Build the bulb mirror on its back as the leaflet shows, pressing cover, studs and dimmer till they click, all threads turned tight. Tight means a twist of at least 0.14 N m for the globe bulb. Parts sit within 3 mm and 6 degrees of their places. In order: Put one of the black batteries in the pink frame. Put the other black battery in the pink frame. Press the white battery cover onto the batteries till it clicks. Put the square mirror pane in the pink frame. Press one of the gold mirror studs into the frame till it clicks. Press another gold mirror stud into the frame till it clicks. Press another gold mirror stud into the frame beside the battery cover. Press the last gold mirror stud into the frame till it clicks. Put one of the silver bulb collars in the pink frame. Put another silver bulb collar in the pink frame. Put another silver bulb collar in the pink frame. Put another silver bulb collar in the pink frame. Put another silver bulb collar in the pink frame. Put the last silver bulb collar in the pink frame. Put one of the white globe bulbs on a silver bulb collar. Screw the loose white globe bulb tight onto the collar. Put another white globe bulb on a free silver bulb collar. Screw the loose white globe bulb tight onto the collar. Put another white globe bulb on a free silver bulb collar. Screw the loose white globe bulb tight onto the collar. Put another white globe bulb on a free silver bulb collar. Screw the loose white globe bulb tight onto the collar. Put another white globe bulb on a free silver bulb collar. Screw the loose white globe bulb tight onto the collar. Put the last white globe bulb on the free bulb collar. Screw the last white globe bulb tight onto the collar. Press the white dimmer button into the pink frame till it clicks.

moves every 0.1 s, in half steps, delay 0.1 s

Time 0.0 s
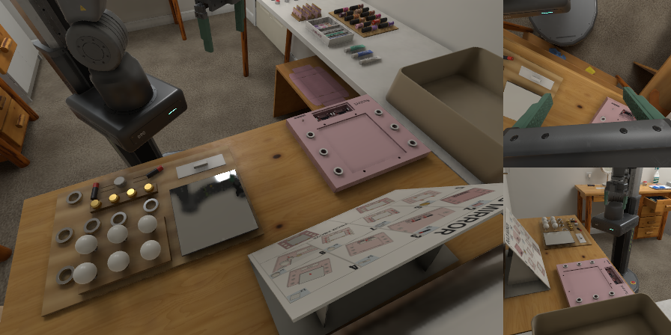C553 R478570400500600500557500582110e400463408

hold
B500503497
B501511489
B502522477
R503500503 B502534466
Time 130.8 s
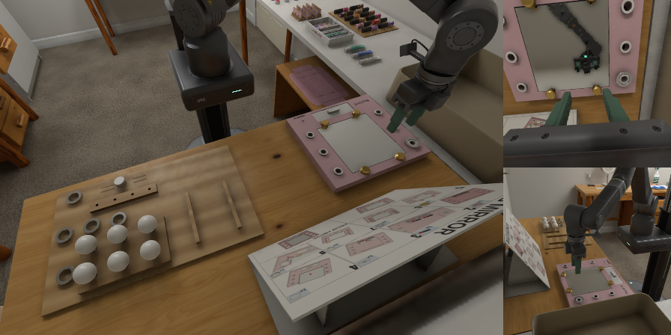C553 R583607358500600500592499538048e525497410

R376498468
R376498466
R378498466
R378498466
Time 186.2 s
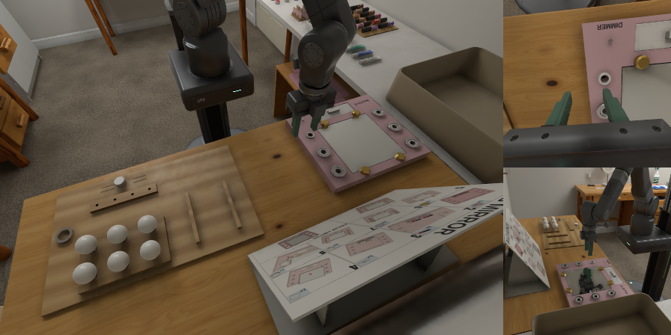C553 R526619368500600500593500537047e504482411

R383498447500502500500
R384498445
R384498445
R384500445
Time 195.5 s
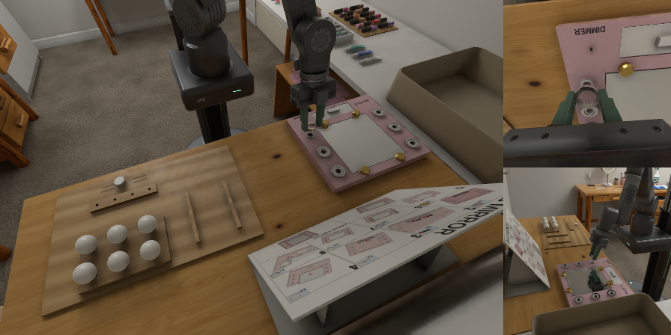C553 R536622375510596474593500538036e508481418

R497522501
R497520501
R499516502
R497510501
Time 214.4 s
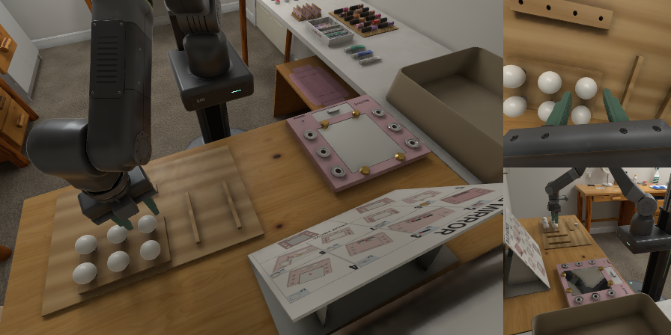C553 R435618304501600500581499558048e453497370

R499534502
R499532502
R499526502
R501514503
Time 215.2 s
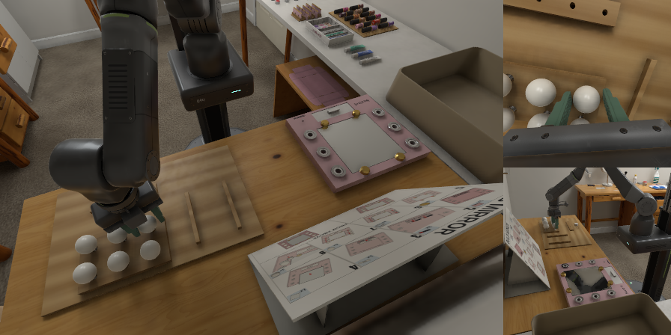C553 R435627304501600500581499558048e453502366

hold
hold
hold
hold
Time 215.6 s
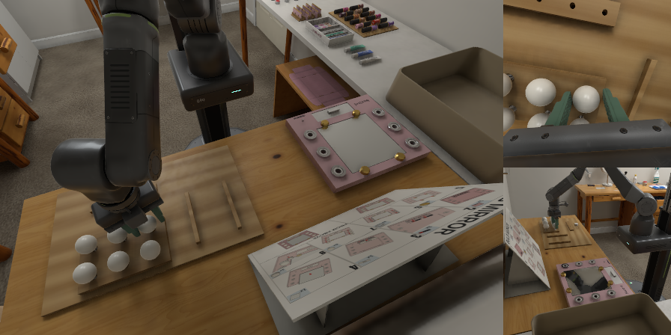C553 R435627304500600500581500558044e453502366

R499498502500500500494
hold
R501498503500500500494
hold
hold
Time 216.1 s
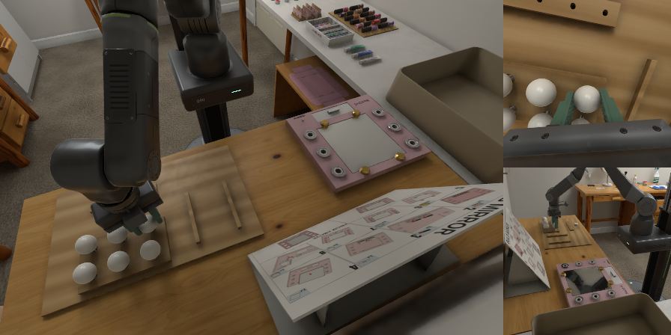C553 R435627304500600500581500558038e453502366

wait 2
R501480503
R501460503
R505440504500498500500
R516430508500490500500
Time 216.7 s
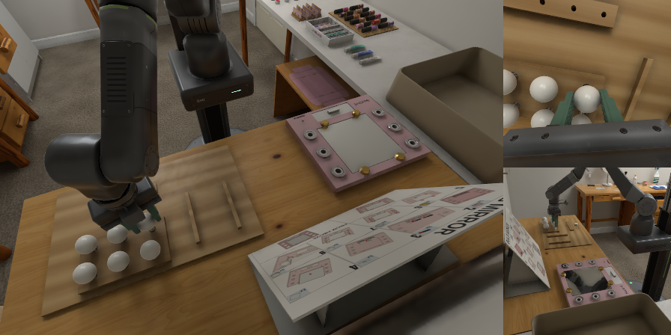C553 R435623304500600500581500558038e453499368

R554446521500468500500
R593470537500448500500
R613484541500438500500
R614490544500434500500
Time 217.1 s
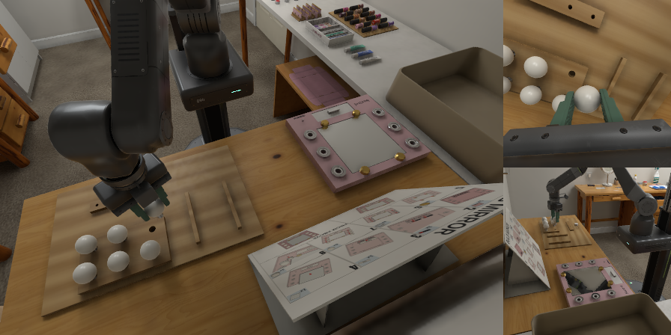C553 R446612308500600500566500575038e459491376

R614492544501432498500
R614494544501432498500
R614496544500432500500
R612498543500432500500
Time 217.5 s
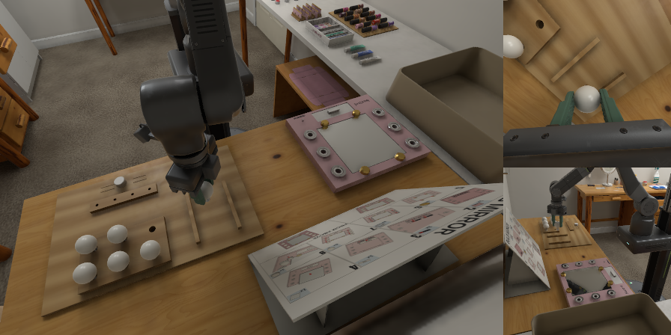C553 R472611317500600500520500598038e472487383

R612498543501432498500
R612498543501432498500
R612498543501432498500
R612498543501432498500
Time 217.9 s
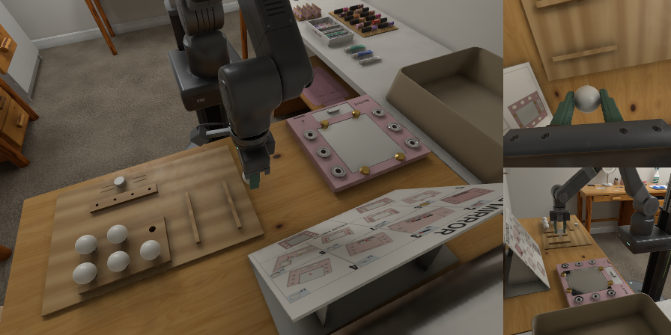C553 R497611326500600500468500595038e484485389

R610500542500434500500
R611500541500434500500
R613498541501432498500
R610498542501432498500
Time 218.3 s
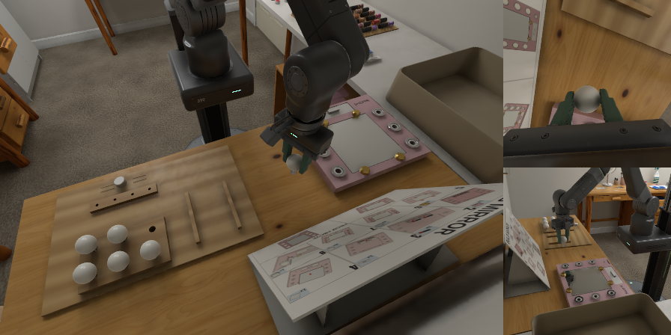C553 R522611335499600500425499566038e497487395

R610498542501432498500
R610498542501432498500
R610498542501432498500
R610500542500432500500
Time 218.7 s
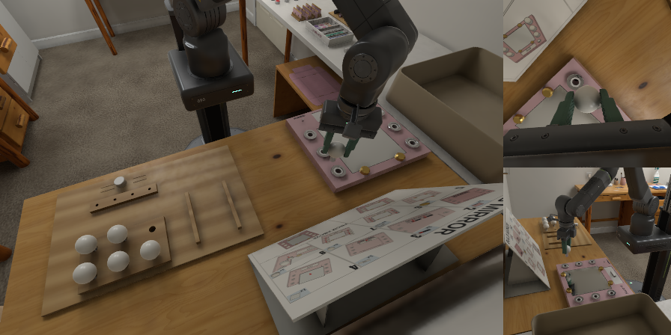C553 R547611344500600500402499519038e509490401

R610498542499432497500
R610498542501432498500
R608498542501432498500
R609498540501432498500
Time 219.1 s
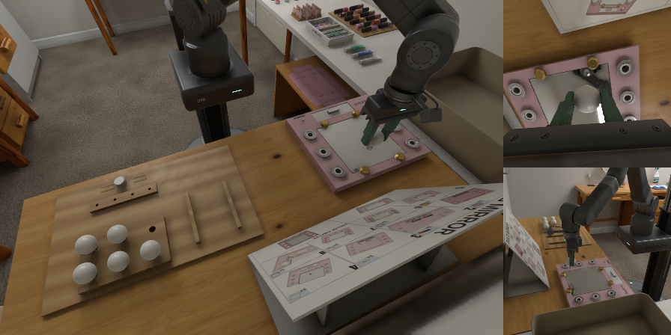C553 R572611353499600500406499466038e521496406

R607500539501436498500
R603504540500442500500
R586514534498458499500
R565524527499476497500
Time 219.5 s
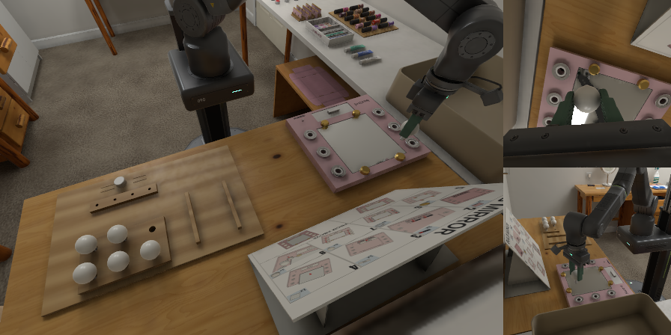C553 R597611362499600500433499426038e533506411

R543524517501490498500
R525518509
R511510506
hold
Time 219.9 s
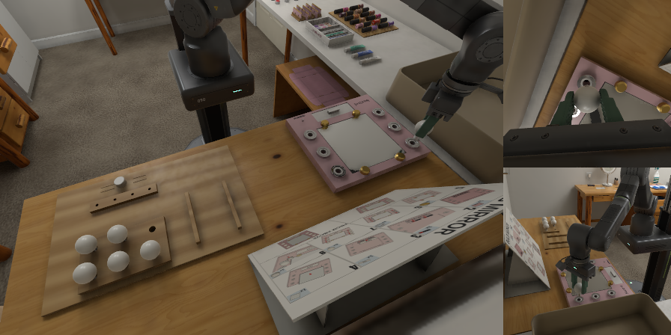C553 R608617365499600500442500419038e540515412

hold
hold
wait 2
R496496501
R492496499
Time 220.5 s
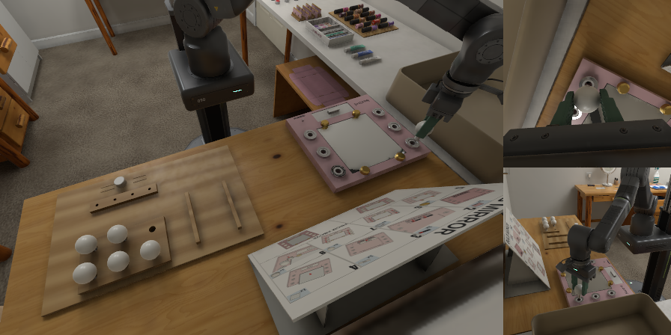C553 R608617366499600500442500419038e541515413

hold
hold
hold
R498512499
